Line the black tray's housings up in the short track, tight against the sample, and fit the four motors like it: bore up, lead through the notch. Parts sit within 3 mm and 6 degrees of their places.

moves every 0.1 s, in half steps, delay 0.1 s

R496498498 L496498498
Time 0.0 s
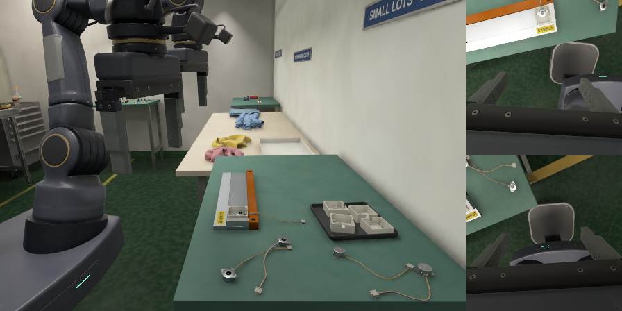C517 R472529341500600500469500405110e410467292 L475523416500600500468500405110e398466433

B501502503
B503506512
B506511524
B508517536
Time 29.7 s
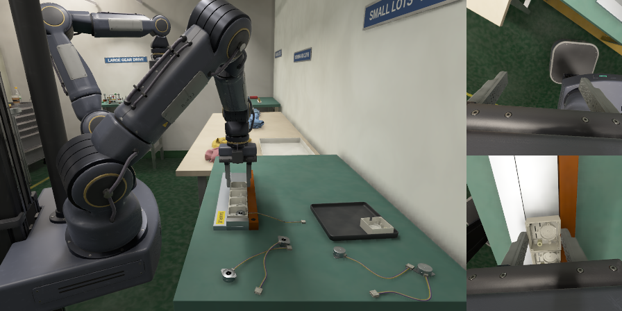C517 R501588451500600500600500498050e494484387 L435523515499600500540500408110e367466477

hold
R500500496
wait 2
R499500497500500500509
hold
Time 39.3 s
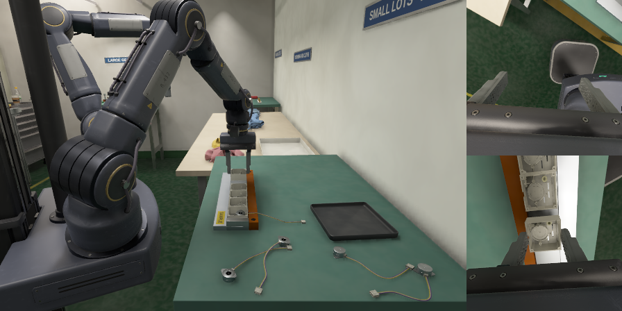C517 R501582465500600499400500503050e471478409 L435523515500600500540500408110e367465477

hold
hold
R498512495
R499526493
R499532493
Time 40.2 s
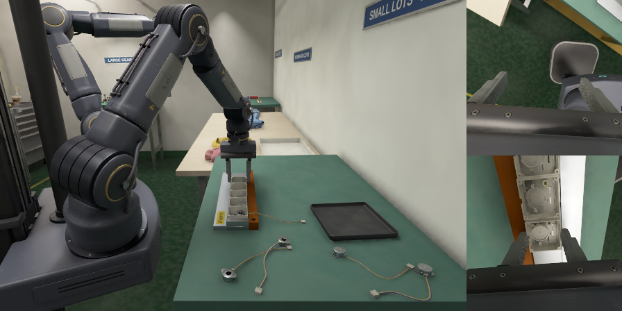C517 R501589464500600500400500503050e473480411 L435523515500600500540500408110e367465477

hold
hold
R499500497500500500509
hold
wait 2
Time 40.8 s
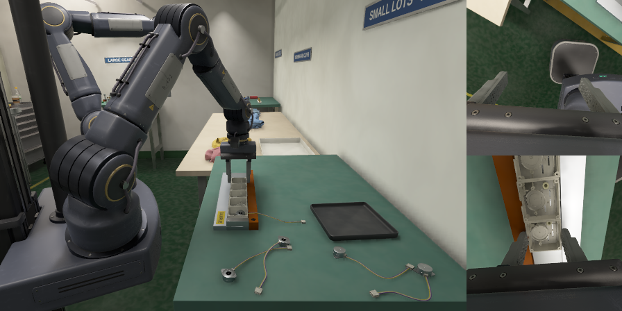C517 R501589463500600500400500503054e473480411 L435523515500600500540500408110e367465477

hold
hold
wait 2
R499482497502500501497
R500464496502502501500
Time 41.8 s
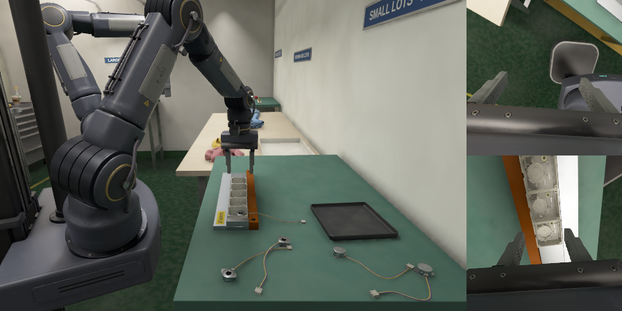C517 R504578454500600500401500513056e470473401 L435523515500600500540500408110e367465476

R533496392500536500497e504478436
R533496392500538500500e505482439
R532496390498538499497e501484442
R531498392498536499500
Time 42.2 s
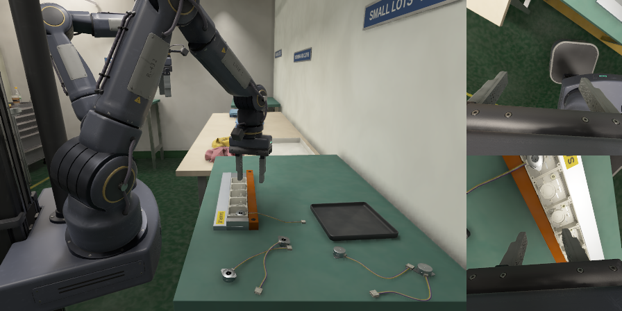C517 R512577431500600501408500540050e470468387 L435523515499600500540500408110e367466477

R532500390500536500497
R532500394500536500500
R533506392498536499497
R531514393498536499500
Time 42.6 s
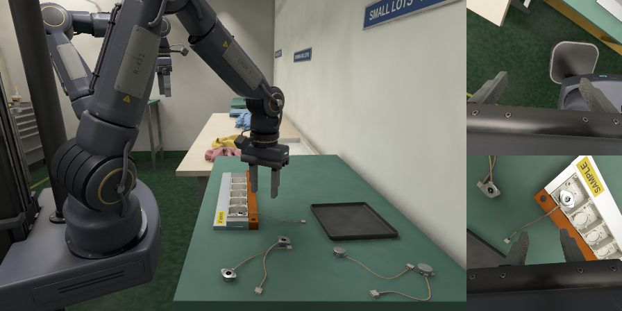C517 R519578408500600500423500564044e470466376 L435523515500600500540500408110e367466477

R531522398500536500500
R526526409500532500500
R520522434500524500500
R513516455498516499500
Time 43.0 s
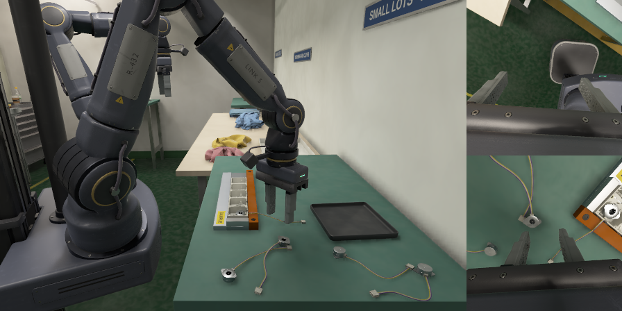C517 R525583389500600501440499580044e474468372 L435523515499600500540500408110e367466477

R505508478498508499500
hold
hold
hold
hold
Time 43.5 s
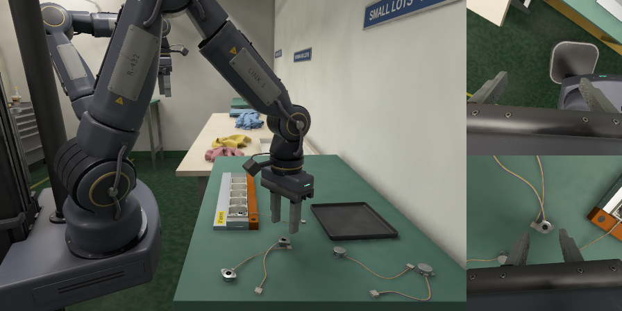C517 R526584386500600500443500582044e475468372 L435523515499600500540500408110e367466477

hold
R499500502
hold
hold
hold
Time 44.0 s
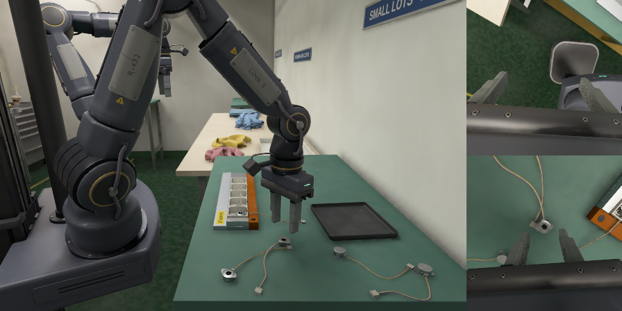C517 R526584387500600500443500582044e475468372 L435523515499600500540500408110e367466477

R496512498
R496524498e513508521
R498530499e518512523
R498530499e519512517
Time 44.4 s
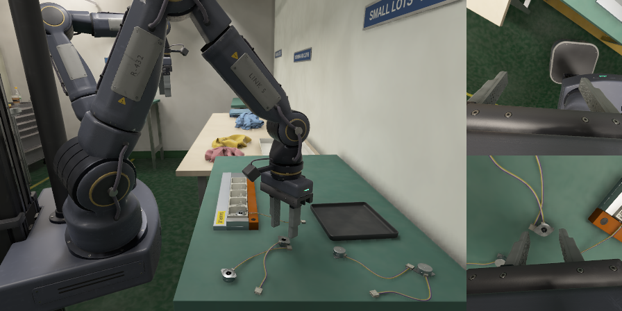C517 R526589387500600500443500582044e477470375 L435523515499600500540500408110e367466477

R499526497
R498520499
R498510499
hold
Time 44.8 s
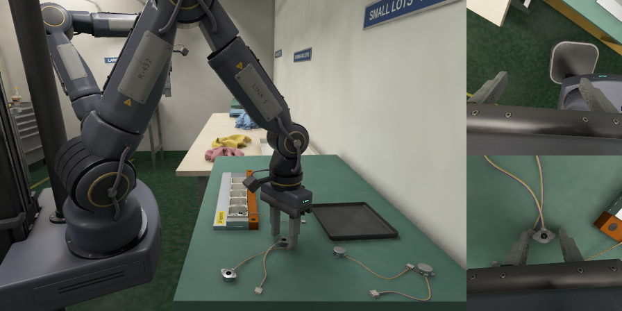C517 R526593387500600500443500582044e480472377 L435523515500600500540500408110e367466477

hold
R498498499500500500497
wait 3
R498500499500500500497
R498500499500500500497
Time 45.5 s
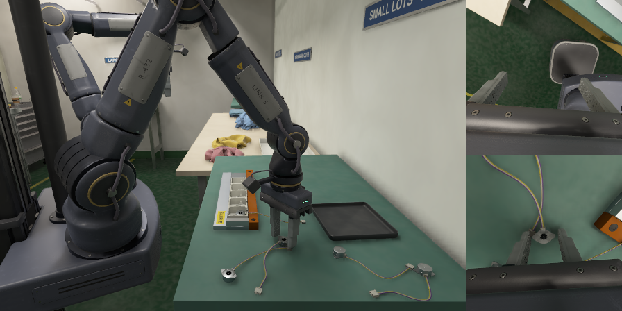C517 R525593387500600500443500582040e480472377 L435523515499600500540500408110e367466477

hold
R499498497500500500497
hold
R498498499501500498497
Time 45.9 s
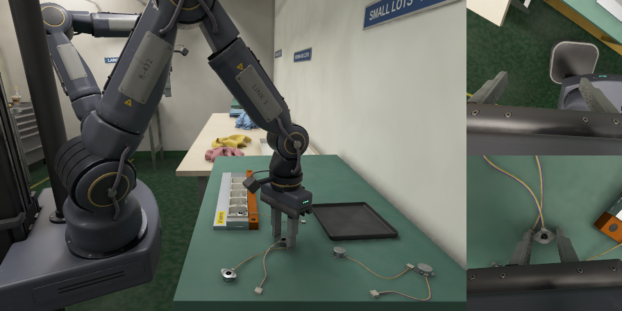C517 R525593387500600500443500582036e480472377 L435523515499600500540500408110e367466477

hold
R498500499500500500497
hold
hold
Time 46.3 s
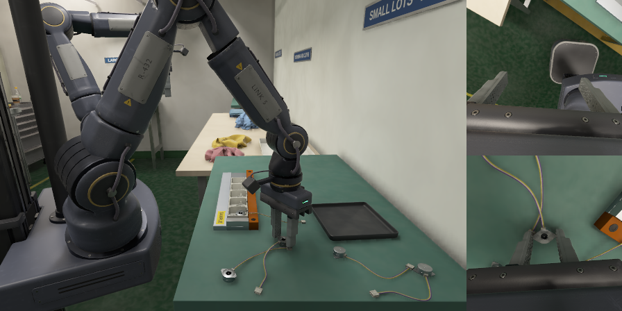C517 R525593387500600500443500582035e480472377 L435523515499600500540500408110e367466477

hold
R498480499
R497460501500498500500
R497442507500484500500
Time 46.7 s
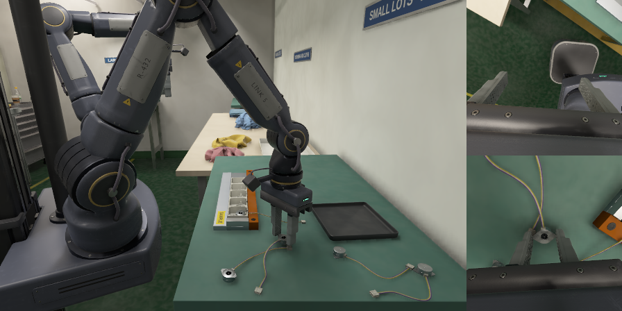C517 R525589387500600500442500582035e477470376 L435523515499600500540500408110e367466477

R497434518500466500500
R496438529502440501500
R493450536502416501500
R493456541500402500500
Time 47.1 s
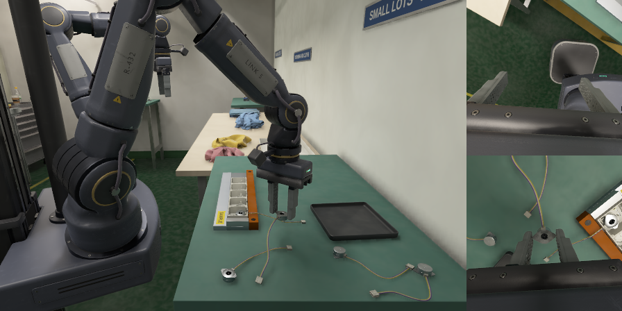C517 R525577393500600500414500551035e471466370 L435523515499600500540500408110e367466477

R494458543500400500500
R494464545500400500500
R493470547500402500500
R490478548500402500500
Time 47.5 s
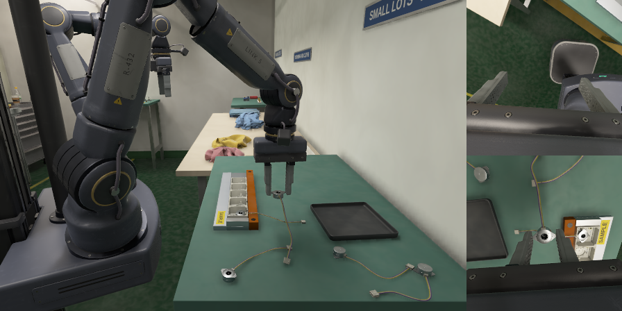C517 R524569403500600500402500479035e470466368 L435523515499600500540500408110e367466477

R491486551502402501500
R492498553502400501500
R492506555500400500500
R487514551500400500500
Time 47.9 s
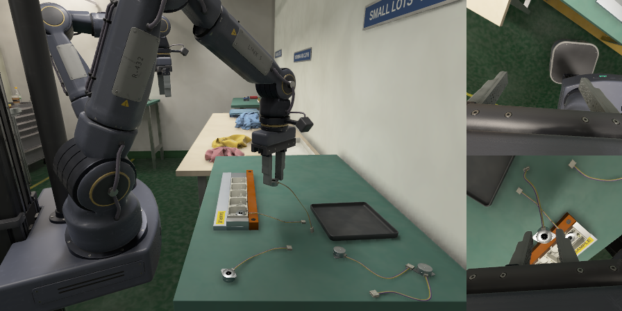C517 R522568414500600500442500419035e473467370 L435523515499600500540500408110e367466477

R479518548502404501500
R466526538502430501500
R450534531500454500500
R436538518501478498500
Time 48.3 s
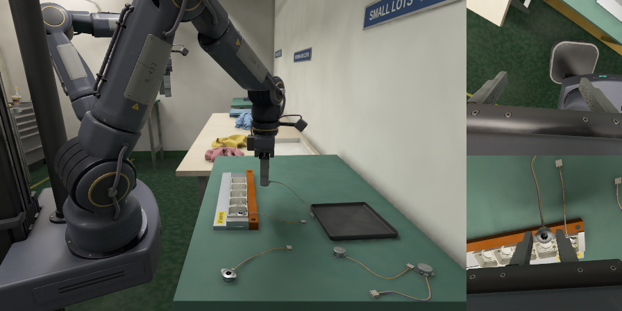C517 R515574423500600500493500400035e477469373 L435523515499600500540500408110e367466477

R430542507
R441534501
R457524499
R475512498
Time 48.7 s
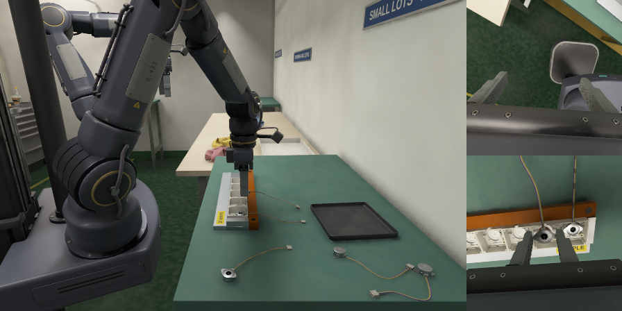C517 R503582425500600500496500400035e475468376 L435523515499600500540500408110e367466477

hold
hold
hold
hold
R499506497500498500500
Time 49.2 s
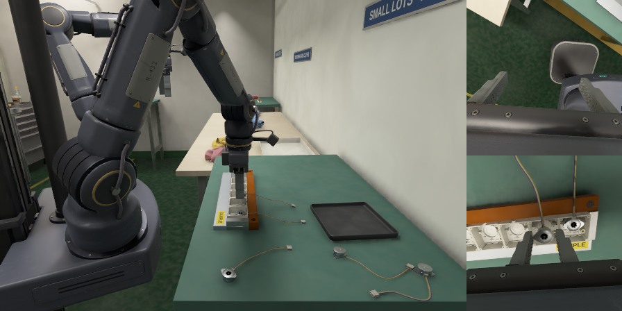C517 R502582424500600500495500400035e475468376 L435523515499600500540500408110e367466477

R499514497
R499516497500498500500
R500514500
R498512499
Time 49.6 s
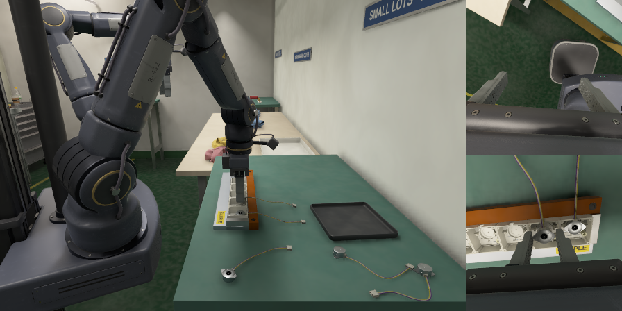C517 R502585424500600500497500400035e476469378 L435523515499600500540500408110e367466477

R498510499
R499506497
hold
hold
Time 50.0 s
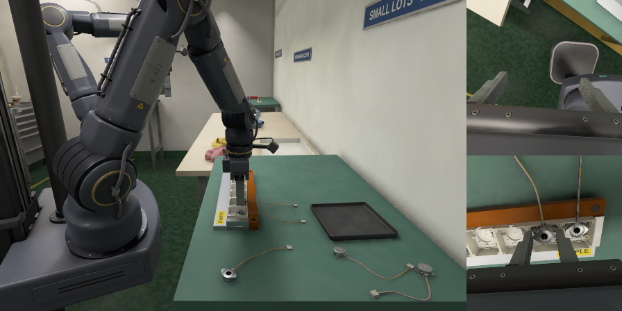C517 R502587424500600500497500400035e477470379 L435523515499600500540500408110e367466477

hold
R498498499500500500504
hold
hold
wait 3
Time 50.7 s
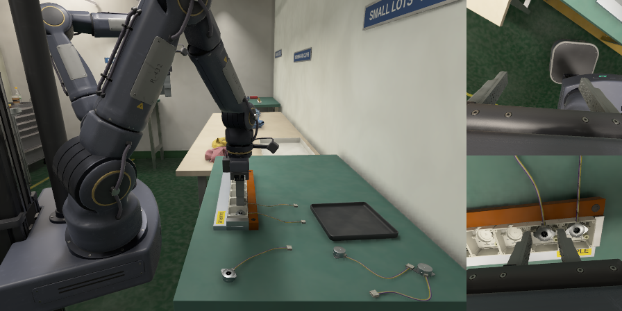C517 R502587425500600500497500400039e477470379 L435523515499600500540500408110e367466477

hold
hold
R499500497500500500475
hold
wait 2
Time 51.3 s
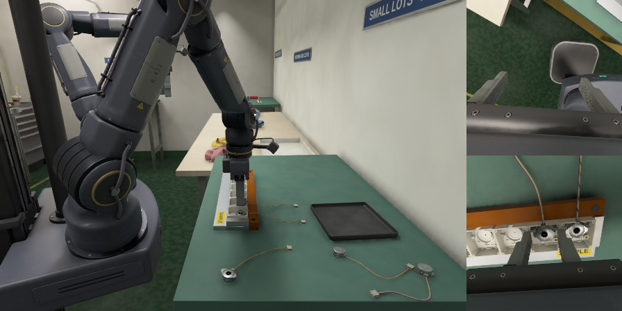C517 R502587424500600500497500400035e477470379 L435523515499600500540500408110e367466477

hold
hold
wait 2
R498504499
R498508499
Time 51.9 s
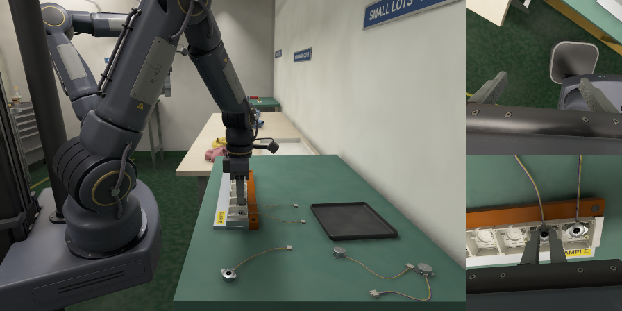C517 R502587424500600500497500400014e477470379 L435523515499600500540500408110e367466477

R497512497500498500500
R497512497
R497512497
hold
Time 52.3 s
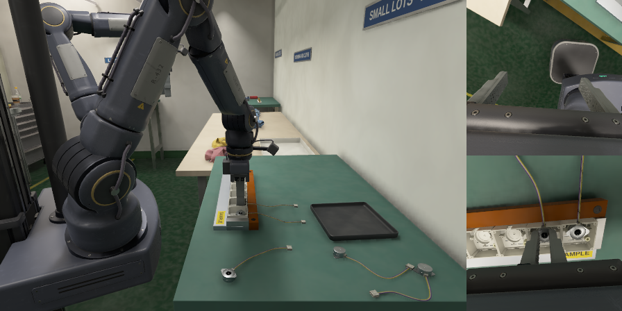C517 R502589425500600500498500400014e478471380 L435523515500600500540500408110e367465477

hold
hold
R497492497
R497478497
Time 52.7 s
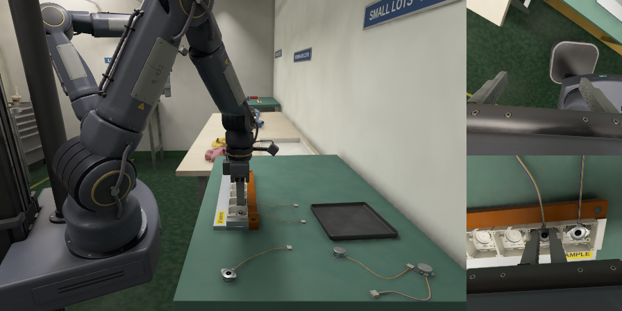C517 R502589424500600500498500400014e478470379 L435523515500600500540500408110e367466477

R498478499
hold
hold
hold
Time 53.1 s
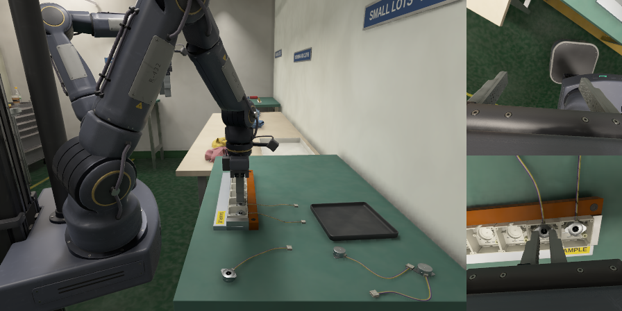C517 R502586424500600500498500400014e476469378 L435523515499600500540500408110e367466477

R499480497500500500530
R498462490500498500500
R494456458500484500500
R490462422500468500500
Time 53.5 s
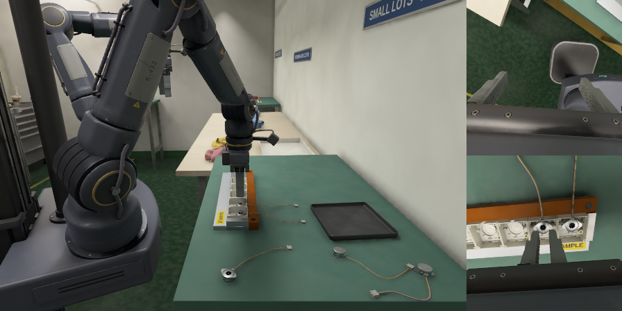C517 R502580421500600500503500400028e473467372 L435523515500600500540500408110e367466477

R488478397500458500500
R486492385500452500500
R486498381500452500500
R487500379500450500500
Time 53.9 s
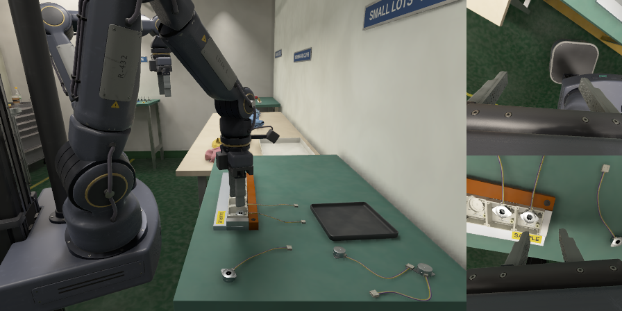C517 R499577398500600501535501406044e463464353 L435523515499600500540500408110e367466477

R486508381498450499500
R485514383497450501500
R485522387497450501500
R489528399500454500500
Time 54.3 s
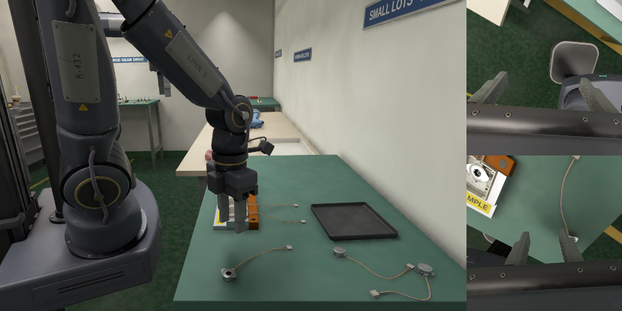C517 R496580372500600500567500426044e451464343 L435523515500600500540500408110e367466477

R492526423500466500500
R495518450498478499500
R498510475498488499500
hold
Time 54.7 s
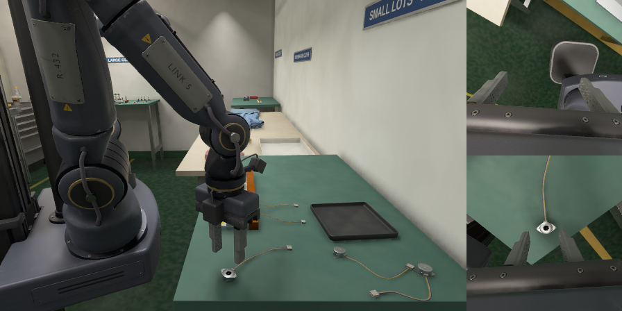C517 R495584360500600500580500440044e450464342 L435523515500600500540500408110e367466477

hold
hold
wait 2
R500500500
hold
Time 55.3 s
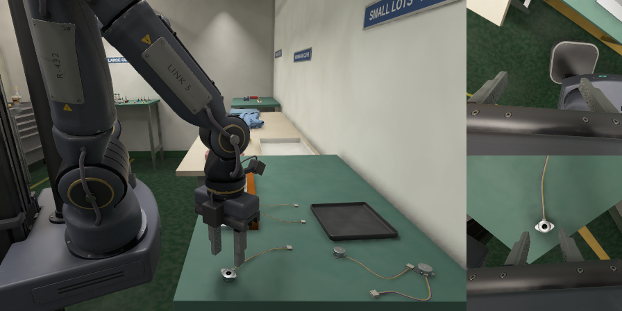C517 R495584360500600500580500440044e450464343 L435523515500600500540500408110e367466477

hold
R500512500
R500526500
R498532499
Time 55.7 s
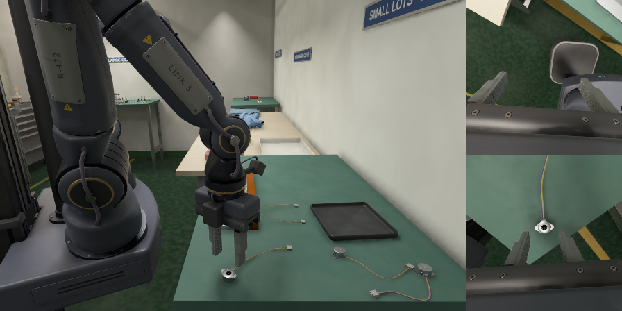C517 R495586360500600500580500440044e454464344 L435523515500600500540500408110e367466477

R498530499
R499524497
R499520497
R498512499
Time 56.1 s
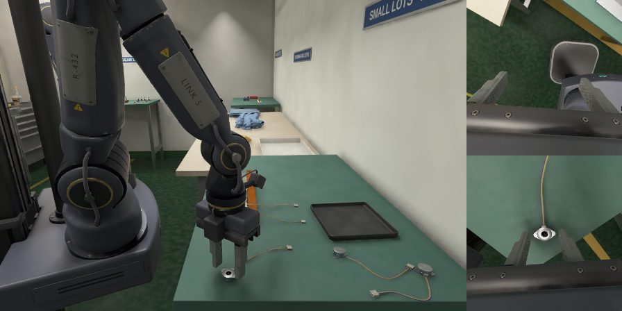C517 R495592360500600500580500440044e461466345 L435523515500600500540500408110e367466477

hold
hold
hold
R498500499500498500497
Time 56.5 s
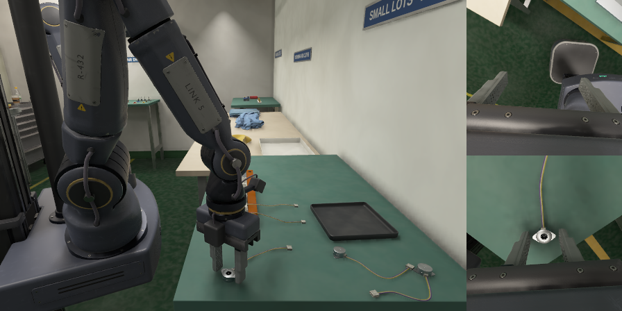C517 R495593360500600500580500440044e461466346 L435523515500600500540500408110e367466477

hold
R500498500500500500500
R500498500
R498498499500500500497
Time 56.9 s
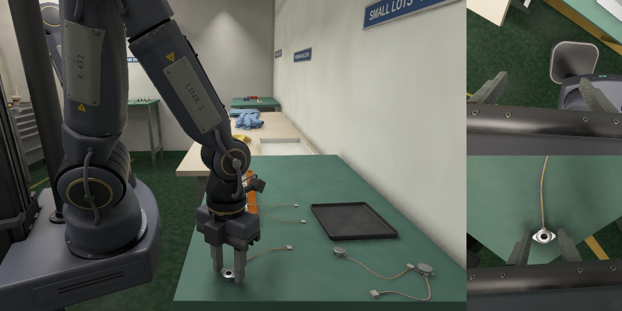C517 R495593360500600500580500440041e461466346 L435523515499600500540500408110e367466477

R498500499
R498500499500500500497
hold
R500500500500500500497
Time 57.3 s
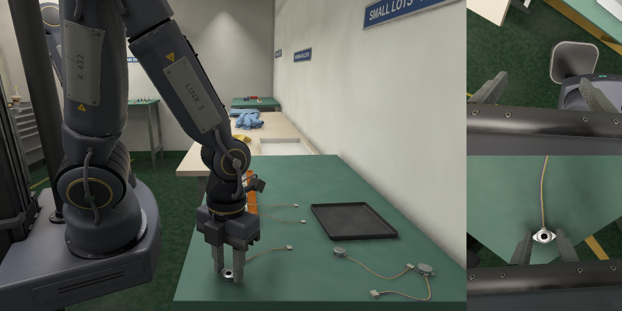C517 R495593360500600500580500440035e461466346 L435523515500600500540500408110e367466477

hold
R500500500500500500497
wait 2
R498482499
R499462502
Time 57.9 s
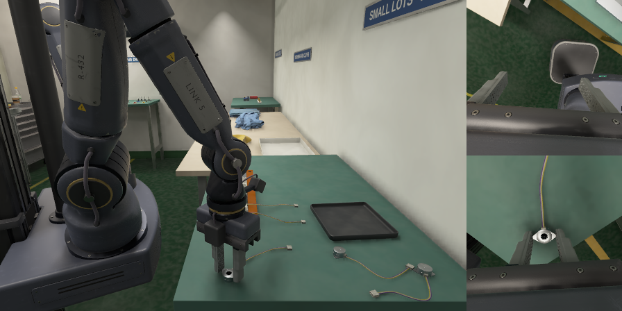C517 R495593360499600500580500440035e460465345 L435523515499600500540500408110e367466477

R503442512501504498500
R509428525500510500500
R517422551500522500500
R525428574500532500500
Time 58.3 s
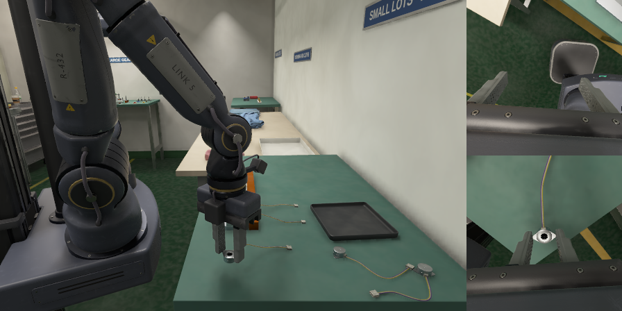C517 R497580364500600500577500436035e448464342 L435523515499600500540500408110e367466477

R528440591500536500500
R531454596500538500500
R535470602500538500500
R536486605502538501500
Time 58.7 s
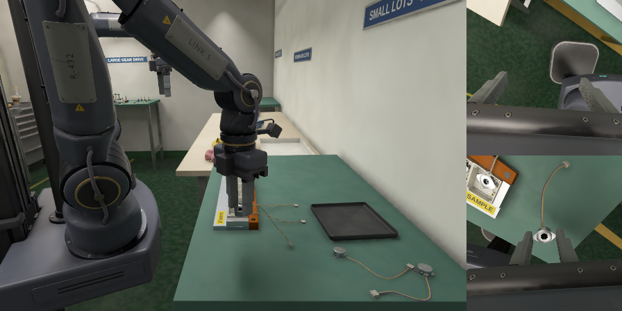C517 R503568384500600499556499417035e455464346 L435523515500600500540500408110e367466477

R537500607502538501500
R537508607500538500500
R536510609500536500500
R534510608503536499500
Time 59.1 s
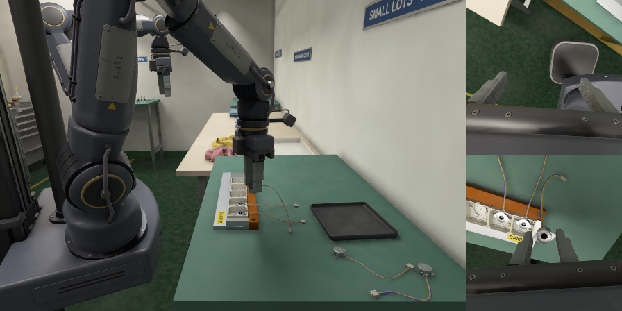C517 R511568407499600499531499405035e471466361 L435523515500600500540500408110e367466477

R533512606503538499500
R526514601501538498500
R500524585501530498500
R470536564501520498500
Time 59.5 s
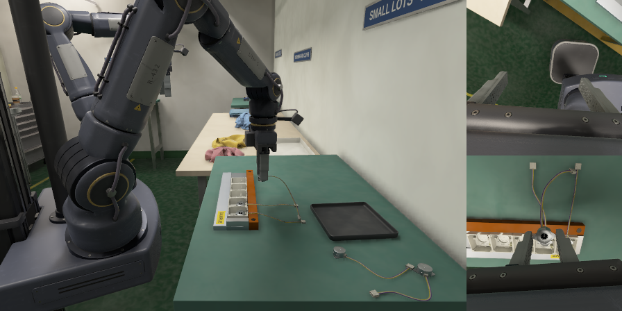C517 R518571430499600499505499400035e479471378 L435523515499600500540500408110e367466477

R447542536503512499500
R438540513
R443532501
R460520498500500500500
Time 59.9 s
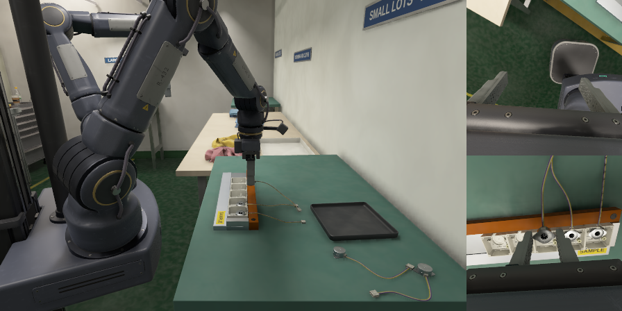C517 R506580438500600500497500400035e478471384 L435523515500600500540500408110e367466476

R479510498
hold
R499500497
hold
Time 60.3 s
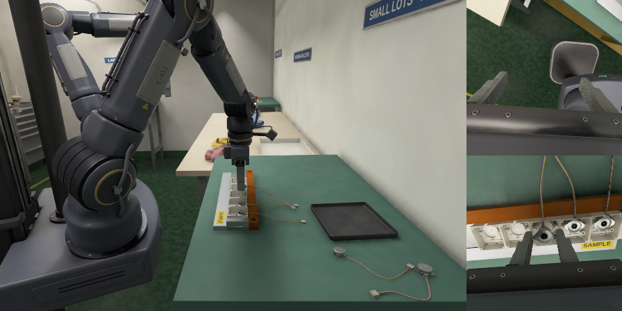C517 R503582438500600500497500400035e477471385 L435523515499600500540500408110e367466477

hold
hold
R497498497
hold
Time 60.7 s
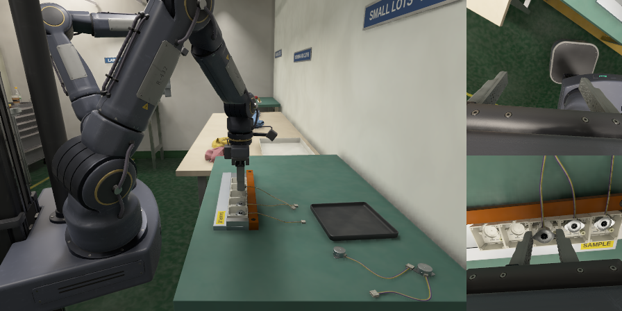C517 R503582438499600500497500400035e477471385 L435523515500600500540500408110e367466477

hold
R499498497
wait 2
R499506497
R497514497500498500500
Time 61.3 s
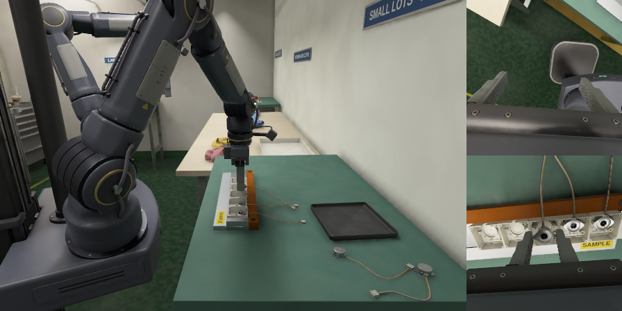C517 R503582437500600500497500400035e477471385 L435523515500600500540500408110e367466477

R497518497
R498514499
R498512499
R499510497
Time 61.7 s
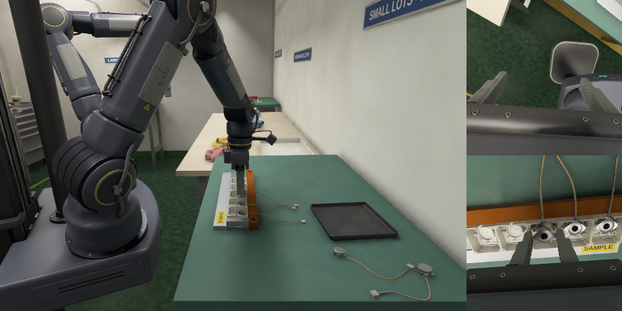C517 R502586437499600500498500400035e479473387 L435523515499600500540500408110e367466477

R499506497
hold
hold
hold
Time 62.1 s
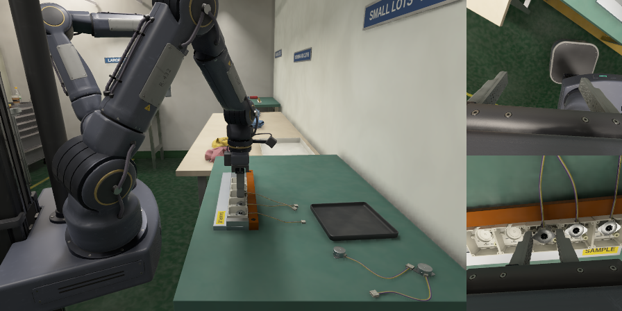C517 R502587437499600500498500400035e479473387 L435523515500600500540500408110e367466477

R498498499500500500504
hold
hold
hold
